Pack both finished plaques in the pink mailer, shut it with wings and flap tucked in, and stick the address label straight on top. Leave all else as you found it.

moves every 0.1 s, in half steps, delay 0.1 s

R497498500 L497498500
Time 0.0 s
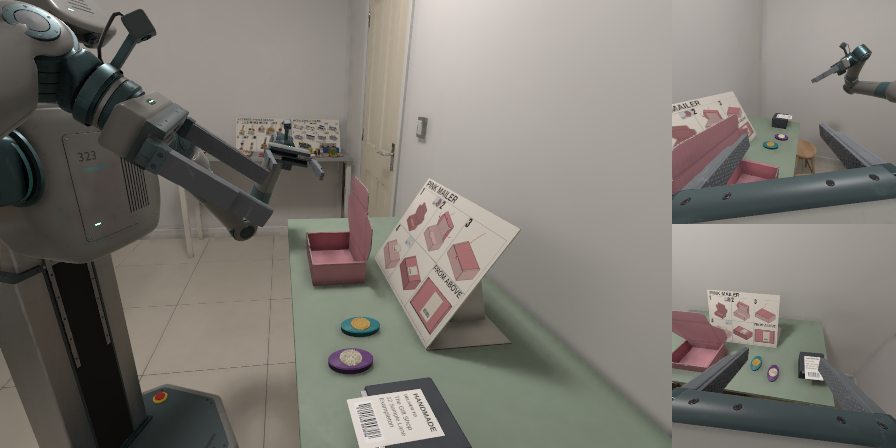C521 R477537357579557522520511403128e409543272 L475555484531516406409478466128e414619546

B498503503
B491511511
B482522521
B473532531
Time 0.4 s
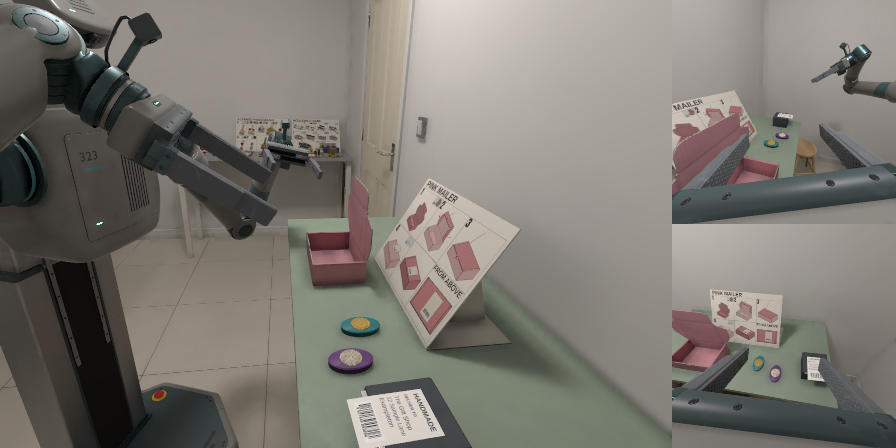C521 R478537362578557525522511403128e410542275 L473555488533517407410478464128e412619549

B466540538
B461545544
B459547547
B459546547
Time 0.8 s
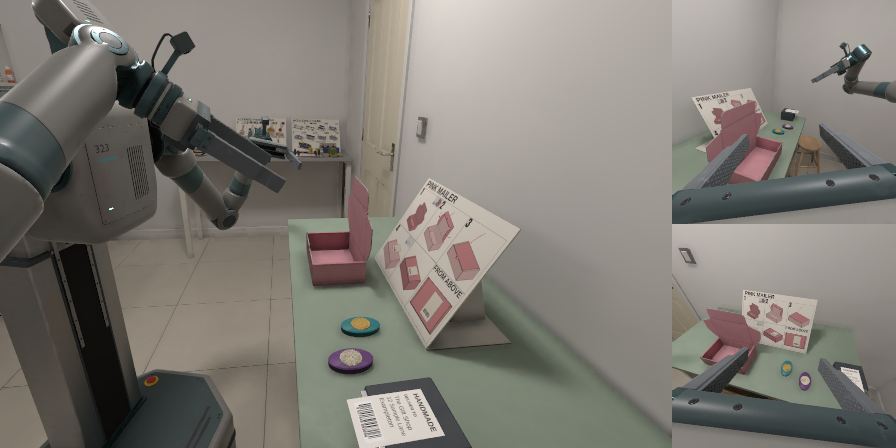C521 R473536398575557533533511406128e416542300 L454555523544516412414478454128e389619572

B462544544
B467538538
B474530531
B483521521
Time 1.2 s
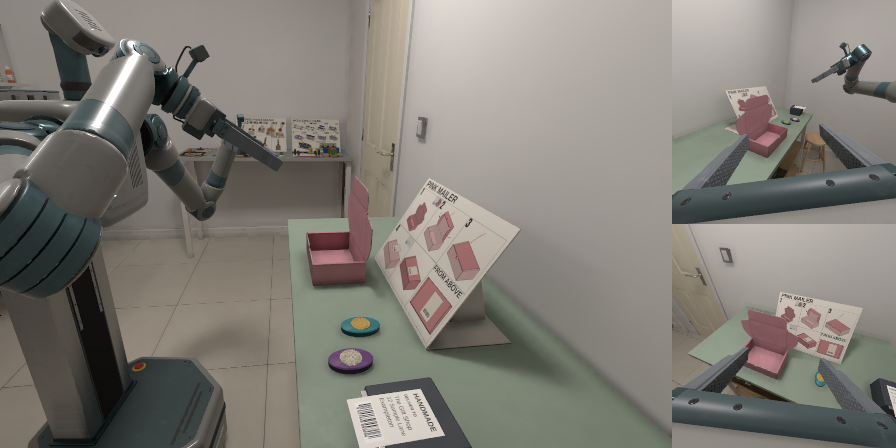C521 R464536433571557542544510411128e421543330 L430556555554516417421477444128e358619597

B492511510
hold
hold
hold
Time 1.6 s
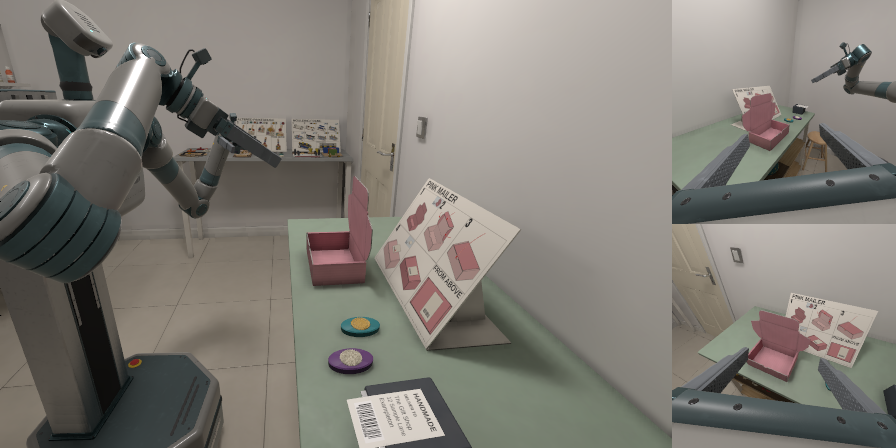C521 R463537440569557544547511412128e421543339 L425556561557516419422478441128e349619603

hold
hold
hold
hold
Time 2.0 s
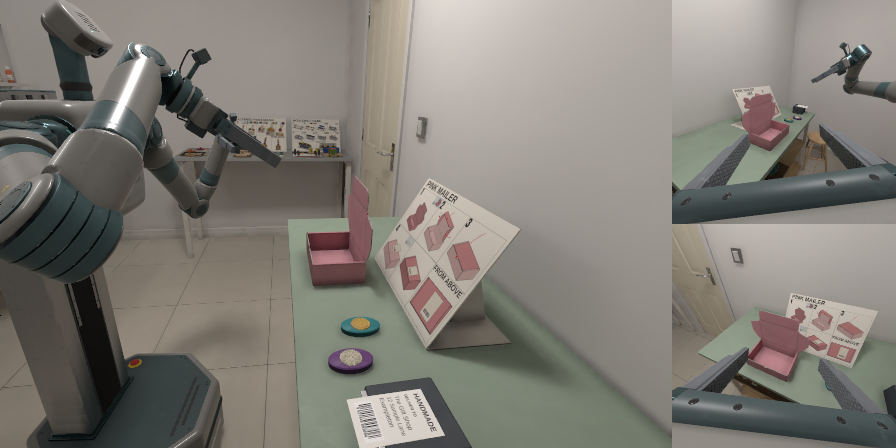C521 R462536440569557544547511412128e421542339 L425555561557516419422478441128e349619603

hold
R499500498 L499500498
R497510500e500514500 L497510500e500512500
R497526500e500530500 L497526500e500528500
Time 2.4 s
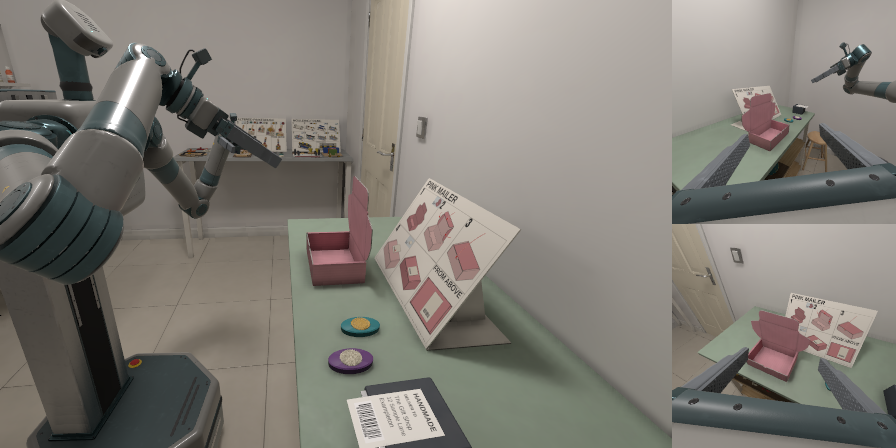C521 R462537440569557544547511412128e421543339 L425556561556516419422478441128e349619603

R497544500e500548500 L497544500e500546497
R497560500e499560498 L497560500e496558493
R497562500e497562497 L497562500e496560493
R497558500e499560498 L497558500e499558496
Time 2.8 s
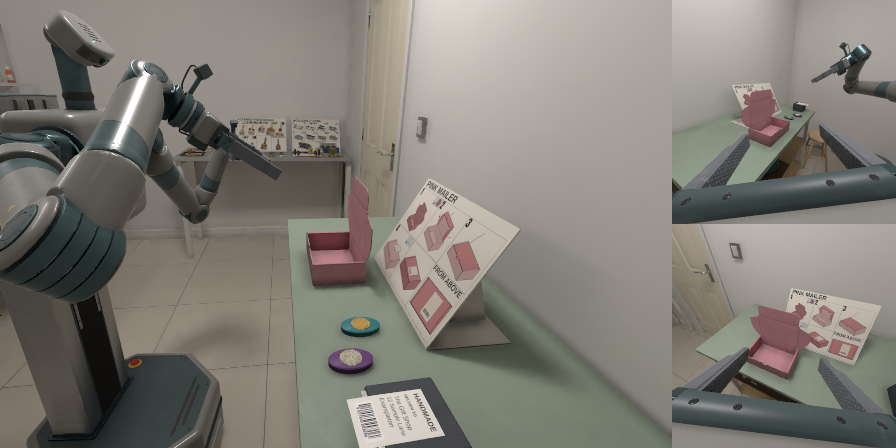C521 R462544440569557544547511412128e421549339 L425563561557516419422478441128e348625602

R497552500e500556500 L499552498e502554499
R497552500e500556500 L499552498e502554499
R499552498e500554500 L499552498e500552500
R499550498e500554500 L497550500e501552502
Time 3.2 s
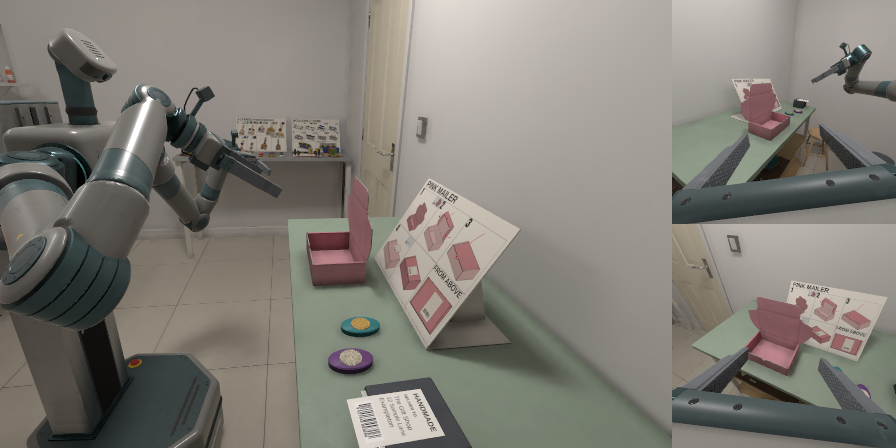C521 R462554440569557544547511412128e421558338 L425573561557516419422478441128e348635602

R497548500e500552500 L497550500e503552503
R497542500e503548503 L497542500e506548508
R497530500e505538503 L497530500e508536509
Le506520508
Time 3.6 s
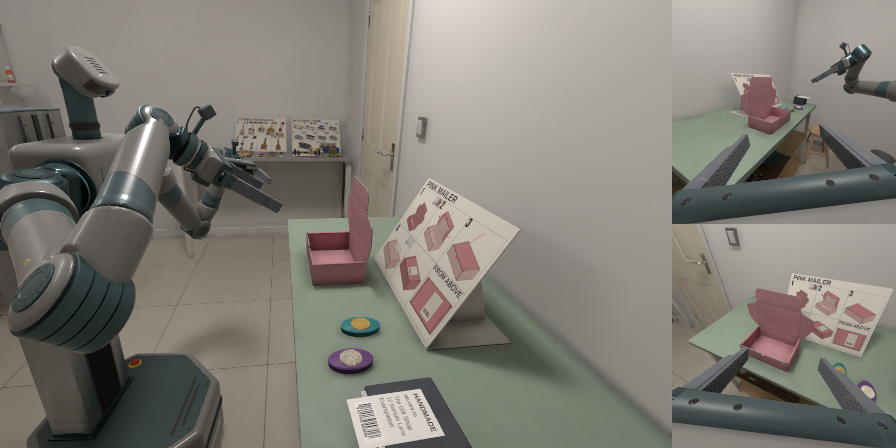C521 R462562440569557544547511412128e421566338 L425581561557516419422478441128e348643602

hold
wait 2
L499500498
hold
R502502493498500501494 L505498496503500500490
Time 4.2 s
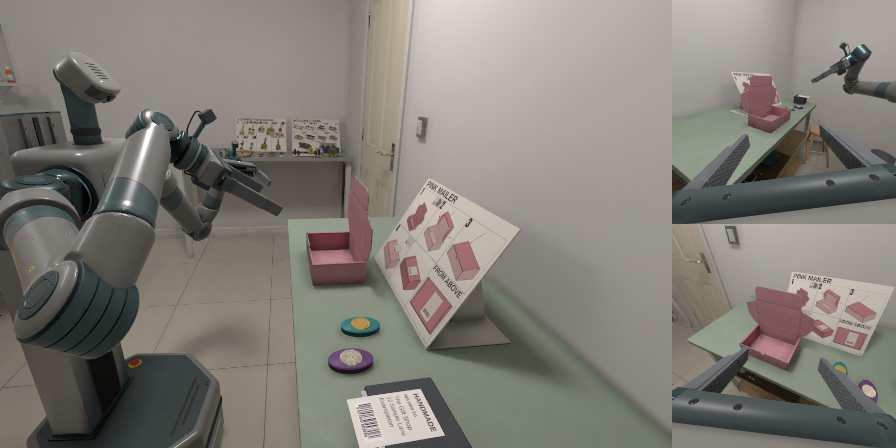C521 R462563440569557544547511412128e421569339 L425582561557516419422478441128e349646603

R520524465496506508500 L531496484516504500500
R543548433492510515495 L562492469531508503490
R561568407490514522500 L587490458544512502500
R567576397487516524494 L599490453548512501491
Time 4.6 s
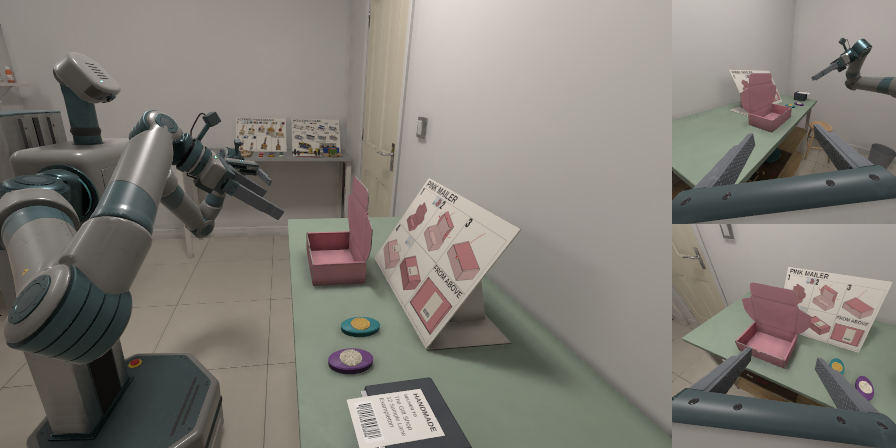C521 R465566436568561541544510411117e419571337 L429582559555522419421481442108e353642607

R568576394488516526500 L600490455548512501500e615378568
R564574396487516524494 L597490457548510501490e622378549
R563572398488516523500 L594490460547510503500e628382528
R561570399487516522495 L593490461547510503490e633388506
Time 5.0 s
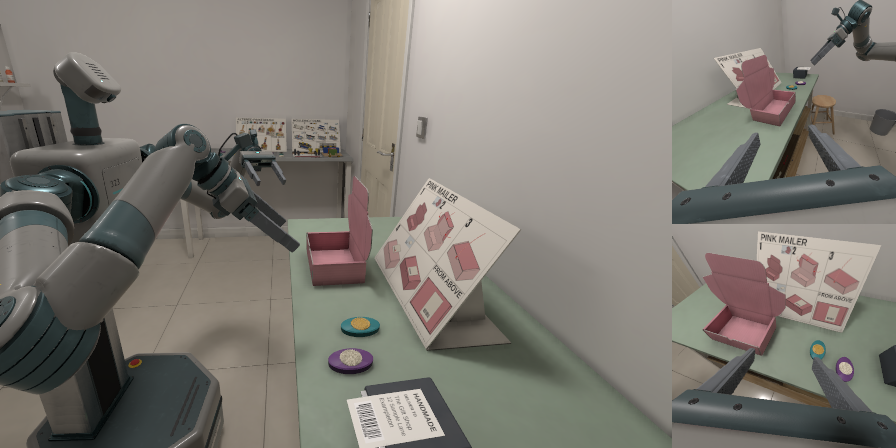C521 R477579419561573531535510407105e411575331 L446580551548544424417495445089e372622619

R561572399487518524500 L594488460547510503500e639396482
R563572398487518524494 L599486459548510501490
R566574395487518524500 L600484458550512500500e636390457
R566574395487516524494 L603484458550512500490e617370465
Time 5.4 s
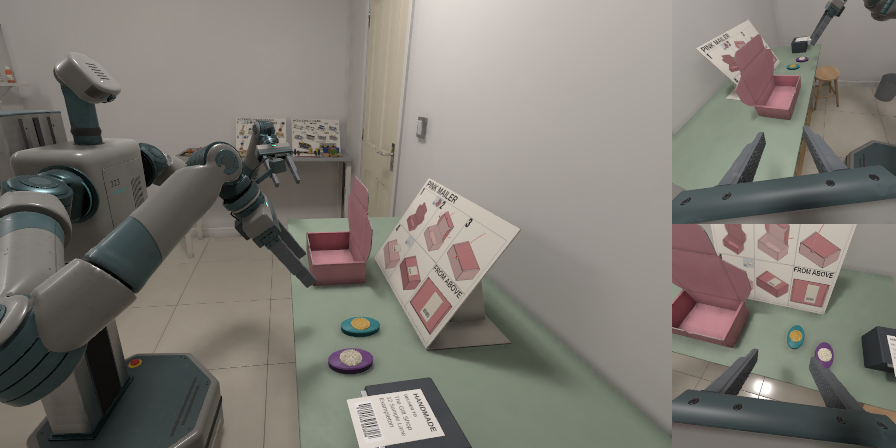C521 R488590403553582520525507404094e409576329 L462579545542564436413507451069e394604619

R565574394487516524500 L602484459550512500500e604362462
R564572396485516523500 L603484461550512500491e598358452
R550556419489514517500 L601482462551512502500e590356443
R530532452 L604482462551512502490e587362427
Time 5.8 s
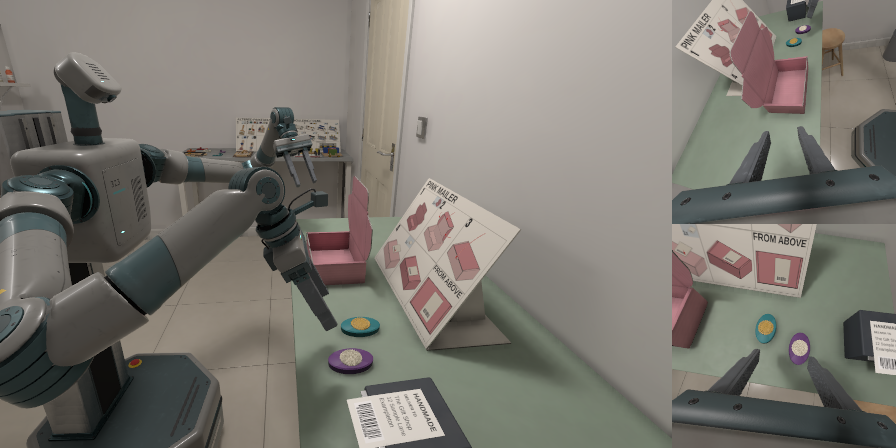C521 R499603386542590509516503401088e411578331 L479577538536580453410518461050e413583612

R510510481495504504500e507498505 L601480462550512500500e578358419
Re507498505 L603480464550512500490e572366406
L603478464550512500500e569374390
L604478465550512500500e563376376
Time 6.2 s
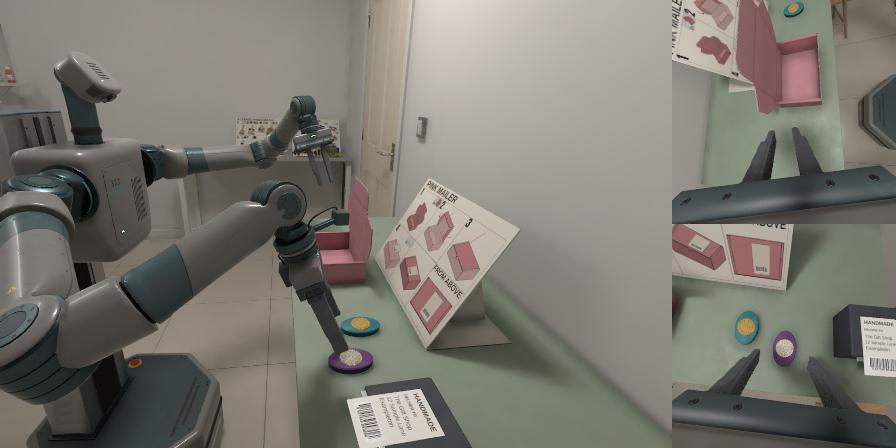C521 R503608379538593505512500401088e412578332 L496575532532591475407525474030e426560600

L581482472538508499500e548406395
L547486484524504498500e527444433
hold
hold
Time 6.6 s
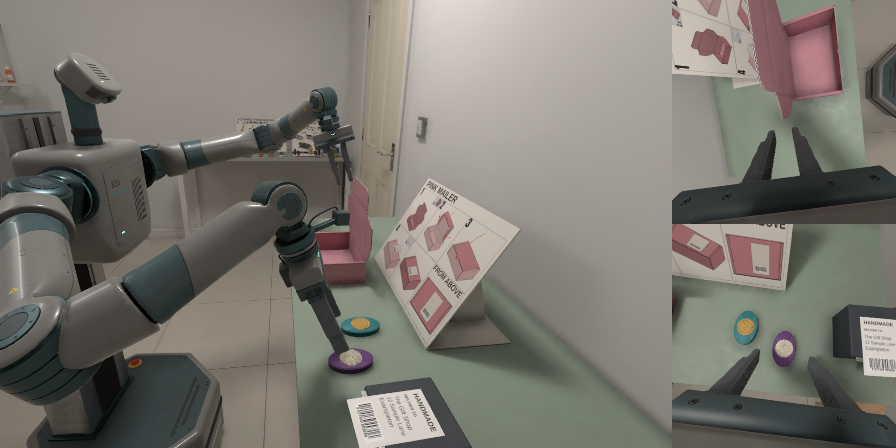C521 R503608379538593505512500401088e413578333 L510572527529596495405528486030e434544584

hold
hold
hold
hold
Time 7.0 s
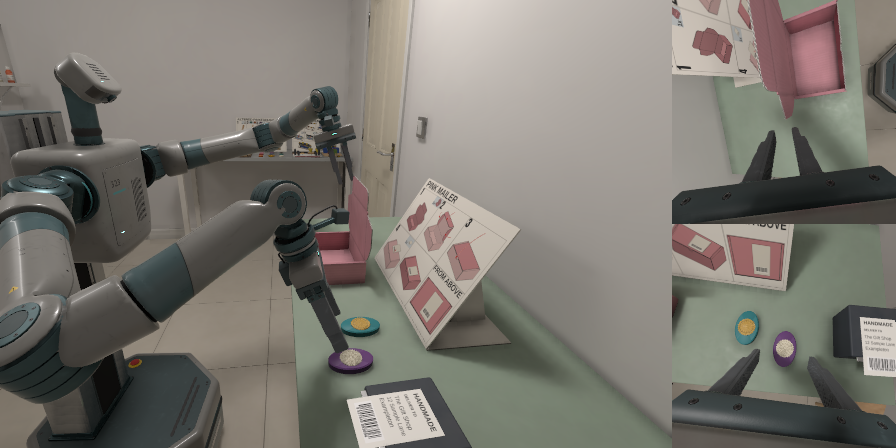C521 R503607379538593505512500401088e413578333 L511572527530595496405529486030e435543583

R497496503
hold
hold
R497496503
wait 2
R510528502500498500495
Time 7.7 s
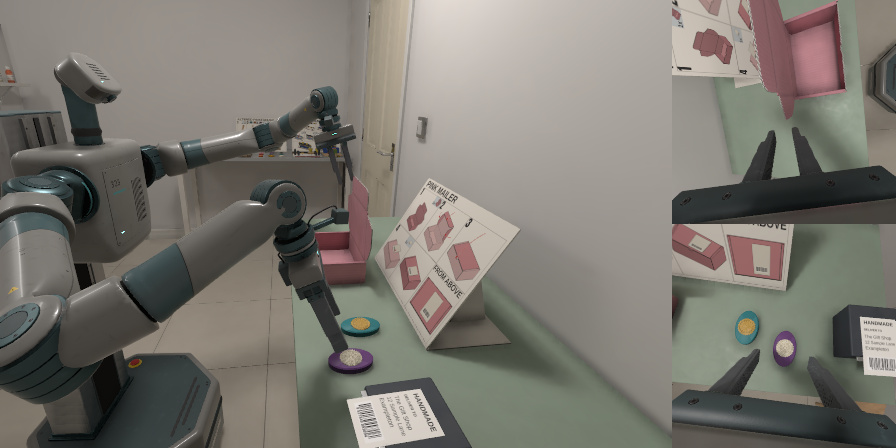C521 R503607380538593505512500401088e413578333 L511572527530595496405529486030e435543583

R523558502500496500490
R531582503500494500500
R531584503 L498498501
R525566502
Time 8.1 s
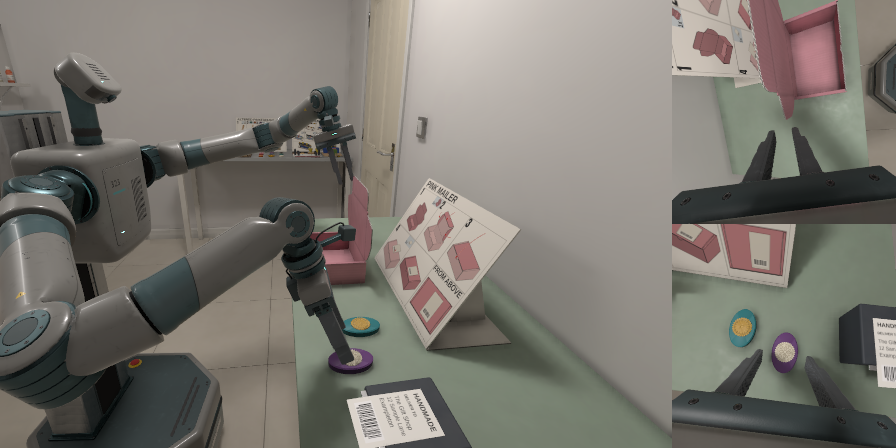C521 R507617380537593506514500401078e413581333 L511572527530595496405529486030e435543583

R517546501
hold
R503508503
hold
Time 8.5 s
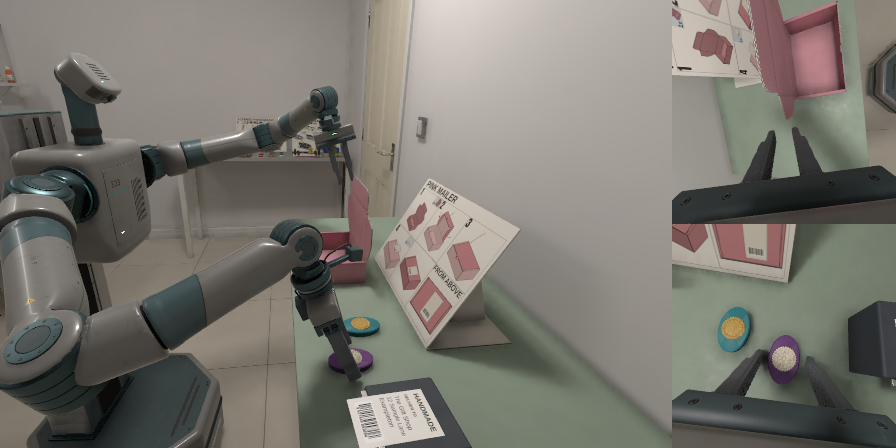C521 R510624380537593506515500401078e413585335 L511572527530595496405529486030e435543583

hold
R498498501500498500460
R498498501500498500460
R498498501500500500460
R498498501500500500460
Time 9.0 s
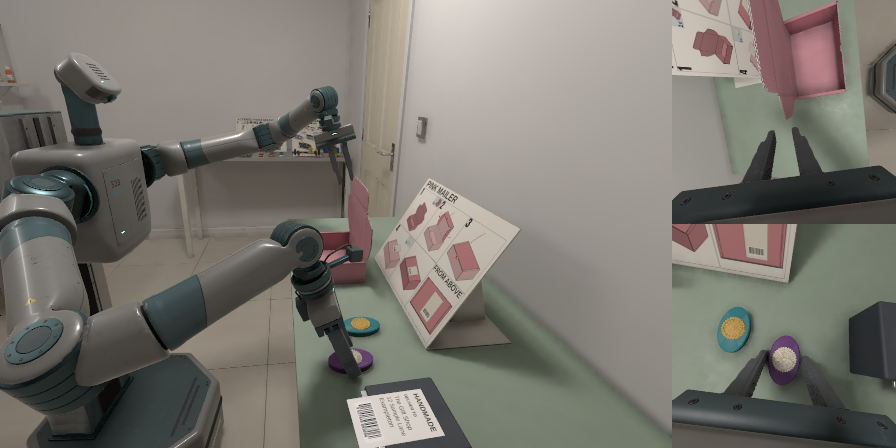C521 R510625380537593506516500401056e413585335 L511572527530595496405529486030e435543583

R498498501500500500490
R497498503500500500490
R497498503500500500490
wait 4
R498460510
R495426522
R494412552
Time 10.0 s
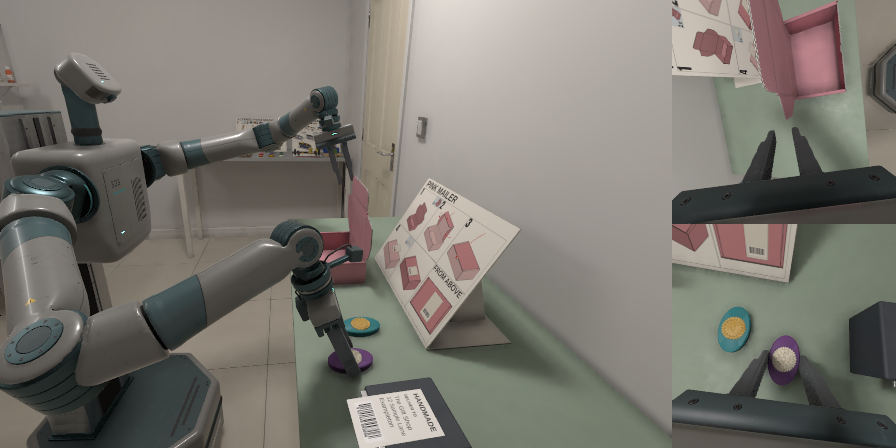C521 R510624380537593506516500401056e414585335 L511572527530595496405529486030e435543583

R490426581
R486446608
R486458624
R484466633
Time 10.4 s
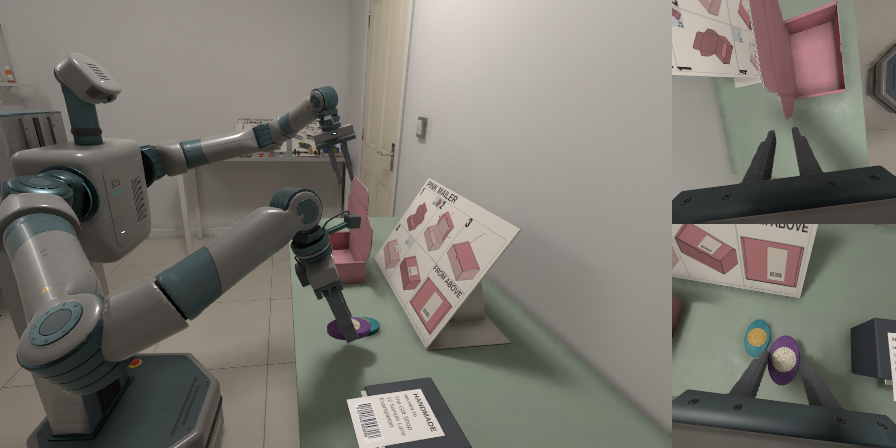C521 R509612391537593506515500401056e420581340 L511572527530595496405529486030e435543583

R483468635
R483468635
R484468636e563474575
R484472636e561462576
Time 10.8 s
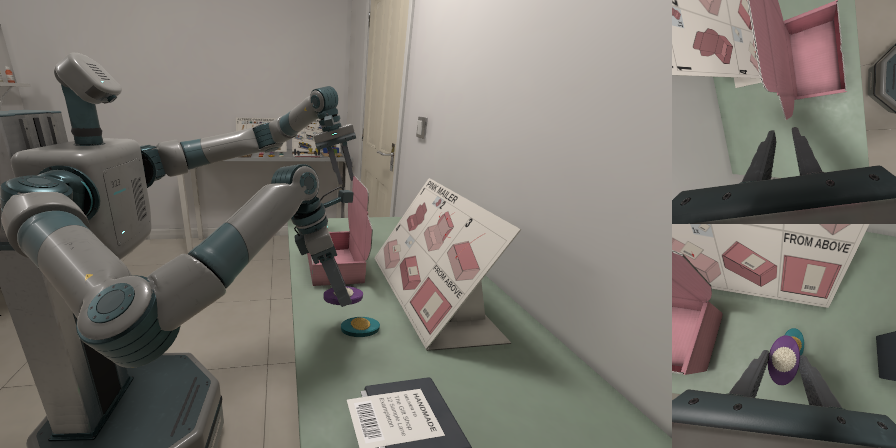C521 R506606412537593506515500401056e430580350 L511572527530595496405529486030e435543583

R487476637500500500500e560452580
R487480637e555452582
R489486637e556462594
R492492637
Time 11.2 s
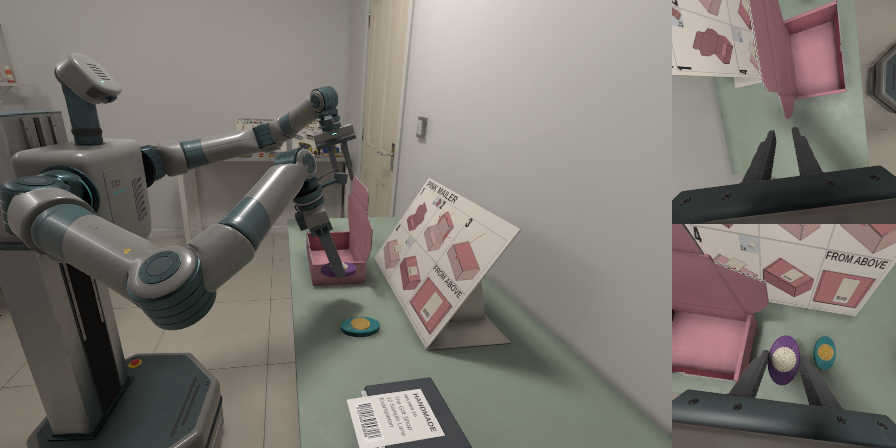C521 R504603435537593505515500401056e440573363 L511572527530595496405529486030e435543583

R495498637
R496500639e544478609 L497498500
R496502639e539468608
R496500639502502499500e534472612
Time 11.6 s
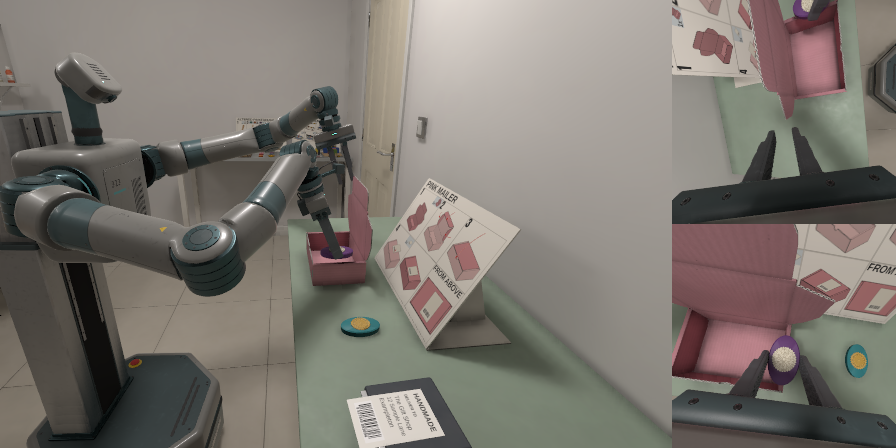C521 R503602457537593506515500401056e448569380 L511572527530595496405529486030e435543583

R495502637e531480621
R495502637
R497502630
R497500593
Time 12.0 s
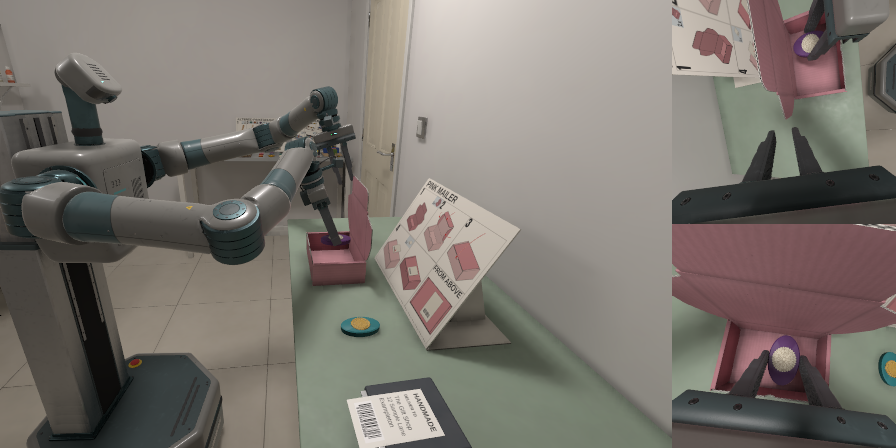C521 R502603480537593505514500401056e453565399 L511572528530595496405529486030e434543583

hold
hold
hold
R496498498
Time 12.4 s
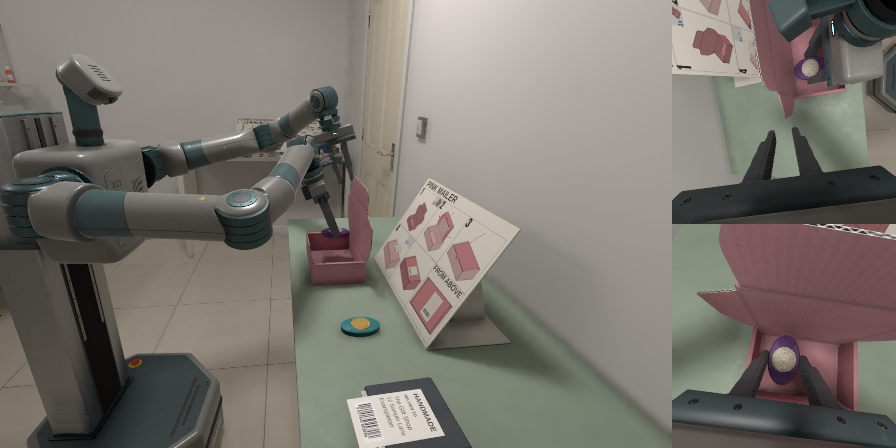C521 R502603492537593505514500401056e454564410 L511572528530595496405529486030e434543583

R497498500
R497518500
R497554500
R497586500
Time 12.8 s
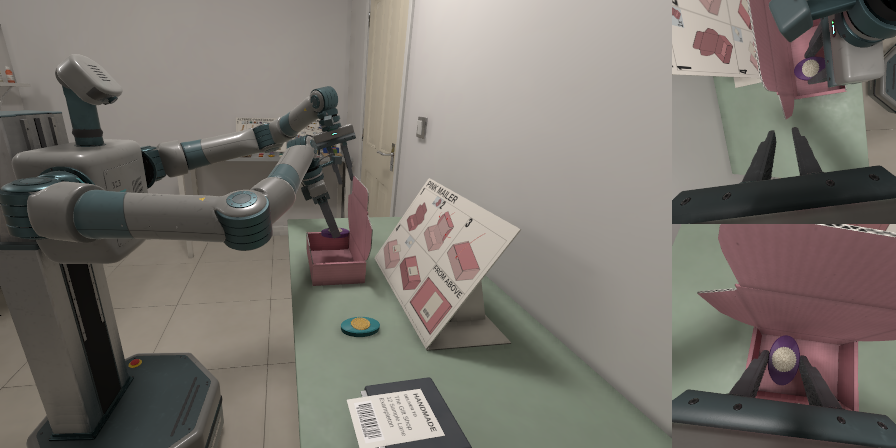C521 R502604492537593506514500401056e454564410 L511572528530595496405529486030e434543583

R500600500
R499590498
R499566498500500500500
R496538498
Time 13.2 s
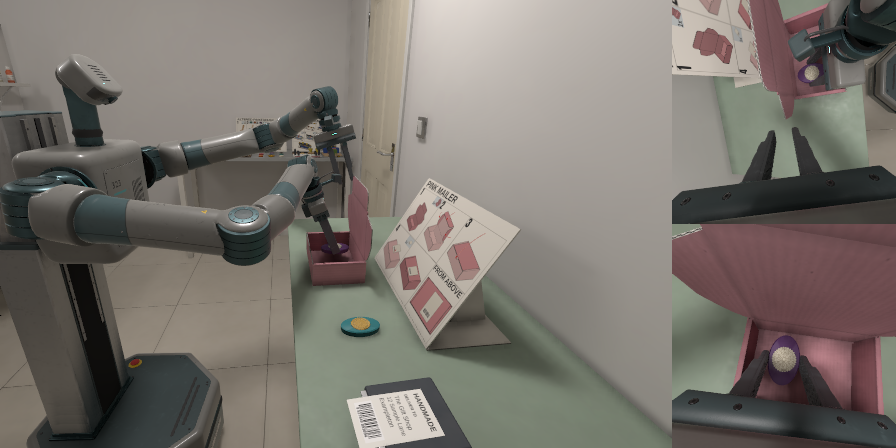C521 R502619492537593506514500401056e454573409 L511572528530595496405529486030e434543583

R497518500
hold
hold
hold
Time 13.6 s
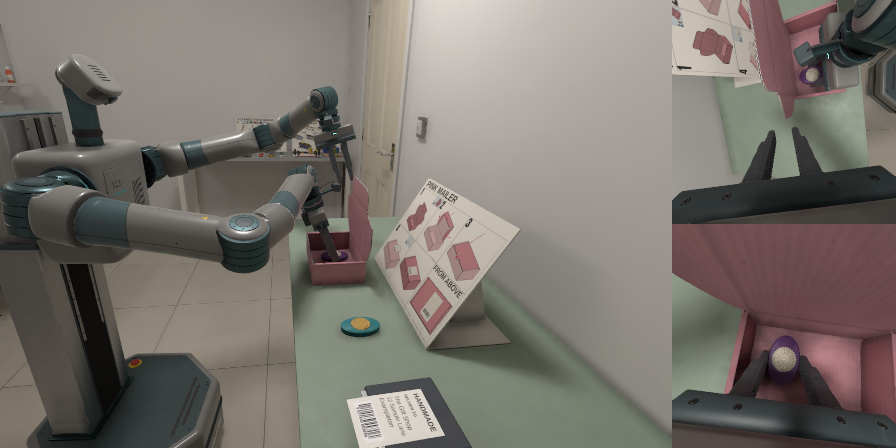C521 R502624492537593505514500401056e453576409 L511572527530595496405529486030e434543583

R499498498500500500514
hold
hold
hold
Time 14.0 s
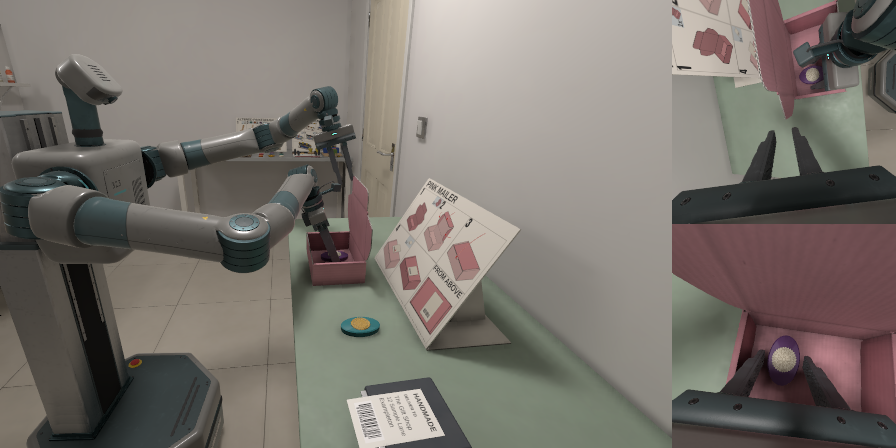C521 R502624492537593505514500401070e453576409 L511572528530595496405529486030e434543583

R496476498
R493436495
R494400490
R492384481
R493398461500500500503
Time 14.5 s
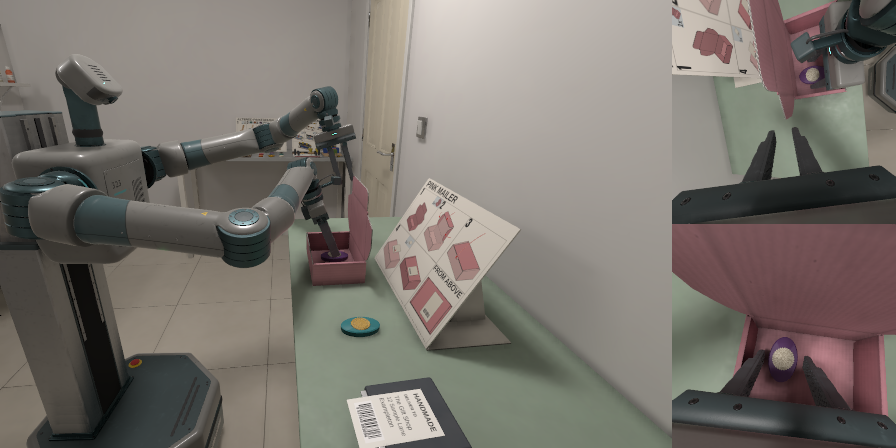C521 R502616492537593505514500401070e454572408 L511572528530595496405529486030e434543583

R500426435
R507458405500500500504
R510478384
R511490373
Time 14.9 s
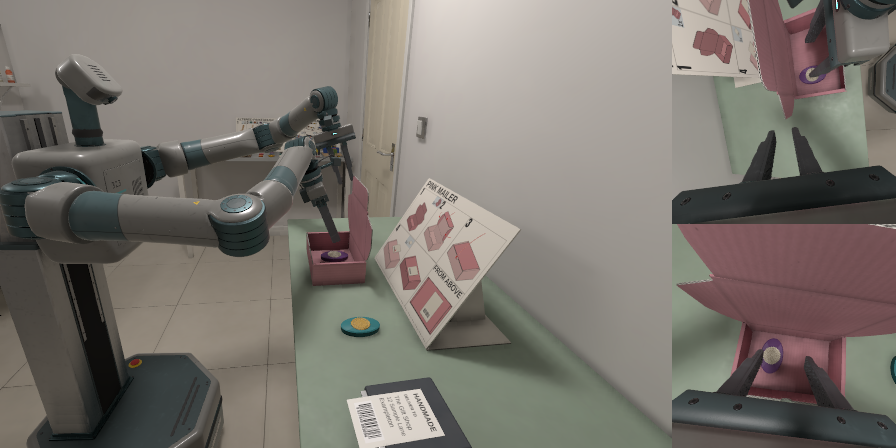C521 R502603483537593505514500401075e453564401 L511572528530595496405529486030e434543583

R512496368
R512498368500498500504
R512500368
R512502368
